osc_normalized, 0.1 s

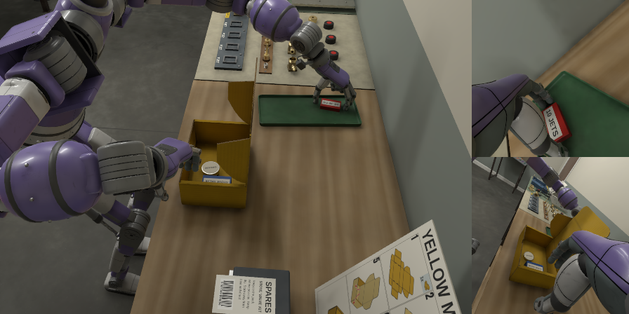R 342 -364 201, 5 17 -98, 31 93 18, 62, tips 15 9 124, 21 86 125, 4 85 125, -13 86 121. L 713 146 19, 0 0 -100, -98 19 0, 76, tips 15 -2 125, 24 -93 126, 6 -92 125, -10 -40 66. Base. Camera 504 -894 813, -5 70 -71, 100 9 1

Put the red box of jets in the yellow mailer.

[0.000, 0.000, 0.000, 0.000, 0.000, 0.000, -0.29, 0.000, 0.000, 0.000, 0.000, 0.000, 0.000, 0.000, 0.000, 0.000, 0.000, 0.000, 0.000, 0.000, 0.000, 0.000, 0.000, 0.000, 0.000, -0.56, 0.000, -0.014, 0.000, -0.005, 0.012, 0.001, 0.000, 0.016, 0.000, 0.000, 0.000, 0.000, 0.000, 0.000, 0.000]
